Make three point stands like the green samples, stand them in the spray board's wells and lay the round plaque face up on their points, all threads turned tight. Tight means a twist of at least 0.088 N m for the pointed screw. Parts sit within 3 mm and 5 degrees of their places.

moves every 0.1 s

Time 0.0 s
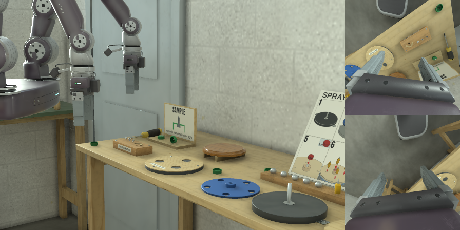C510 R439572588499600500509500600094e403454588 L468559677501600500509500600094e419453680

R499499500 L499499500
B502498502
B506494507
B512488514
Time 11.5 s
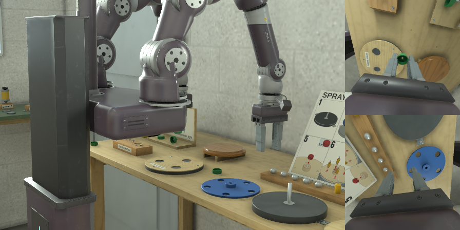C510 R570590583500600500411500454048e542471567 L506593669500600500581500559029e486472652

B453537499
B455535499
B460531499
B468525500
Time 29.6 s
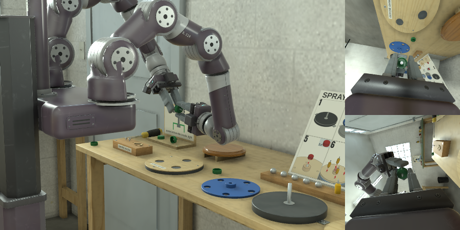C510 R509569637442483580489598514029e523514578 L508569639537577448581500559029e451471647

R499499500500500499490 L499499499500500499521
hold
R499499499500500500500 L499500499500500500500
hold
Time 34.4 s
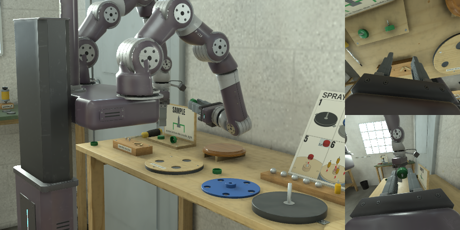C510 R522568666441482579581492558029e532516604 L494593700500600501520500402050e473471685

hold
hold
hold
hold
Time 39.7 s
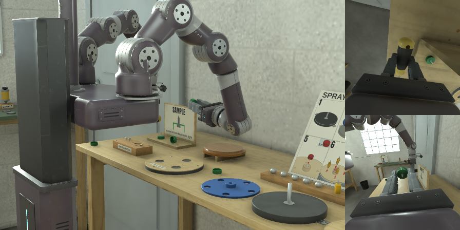C510 R522568666441482579581492558029e532517604 L480599760501600500559500420033e457493716

L497446493500502500500
L499444491501504500500
L500448489501512500500
L500459486500523500500
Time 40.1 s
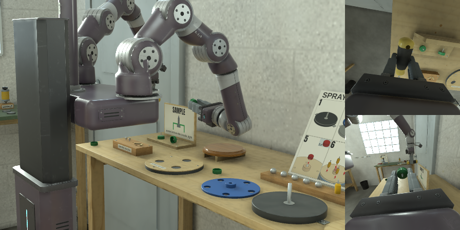C510 R522568666441482579581492558029e532517604 L479577757501600502553501415033e454477708

L500475484499536500500
L500487482499547501500
L499495481499554501500
L499498480499556501500
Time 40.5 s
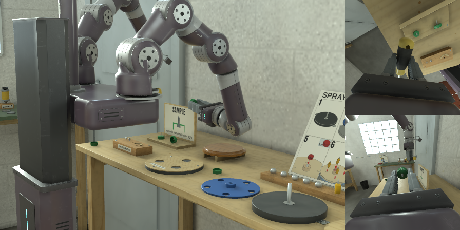C510 R523568666441482579581492558029e532517604 L479570750501600501491501400033e453470702

L499498480499557500500
L499498481499558500500
L499499481499558500500
L500499481500557500500
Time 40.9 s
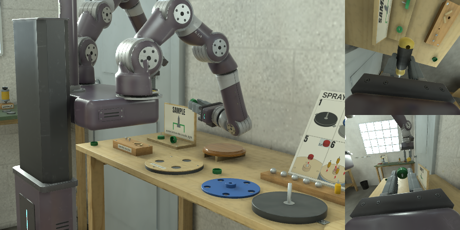C510 R523568666441482579581492558029e532517604 L479570742500600500420500441033e453467698

L500498481500557500500
L499499481500557500500
L499499481499558500500
L499498481499558500500
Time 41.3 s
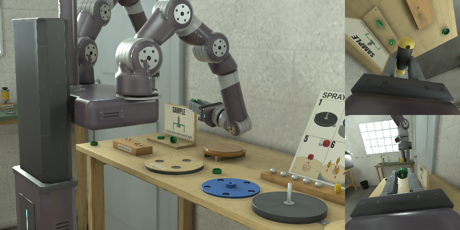C510 R523568666441482579581492558029e532517604 L479570735500600500402500521033e453464694

L499498481500557500500
L499498481500557499500
L499499481500557499500
L499499481500558500500
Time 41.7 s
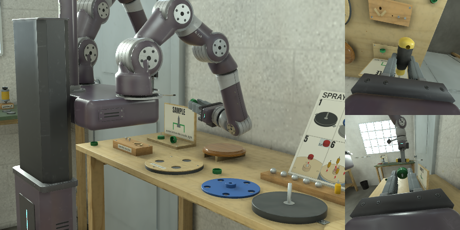C510 R523568666441482579581492558029e532517604 L479570727501600500451500587033e452461689

L499499481500557500500
L499499481500557500500
L499500482499556500500
L499502482499554500500
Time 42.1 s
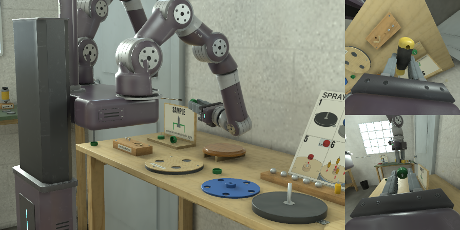C510 R523568666441482579581492558029e532517604 L479570719500600500533500595033e452459685

L499510483500547499500
L499521483500537499500
L500532485500525499500
L499540488500513500500
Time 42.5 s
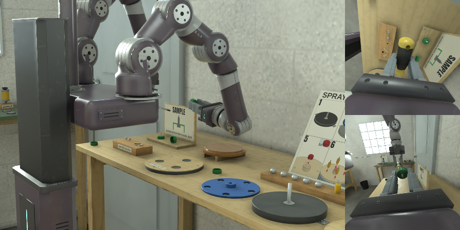C510 R523568666442482579581492558029e532517604 L479579712500600500578500563033e456462686

L499539491500505500500
L499529493
L499516495
L499506497
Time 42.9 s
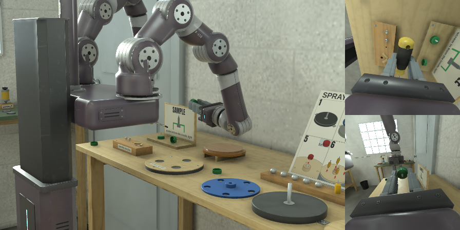C510 R523569666442482579581492558029e532517604 L479592710500600500581500559033e462470691

hold
hold
L499499500
B496498500
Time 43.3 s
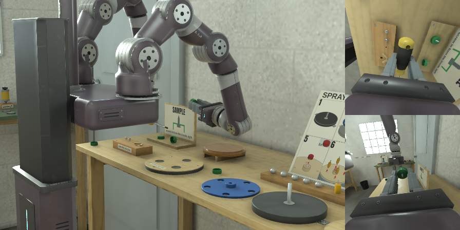C510 R523568666441482579581492558029e532517604 L479593710500600500581500559033e462471692

B486492500
B473484499
B461478499
B454474499
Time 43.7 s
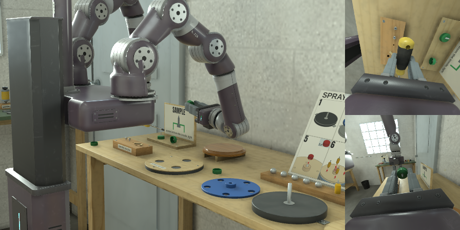C510 R518569656442483579581492558029e527516593 L474593700500600500581500559033e457470681

B454474499
B459477499
B470483499
B485491499
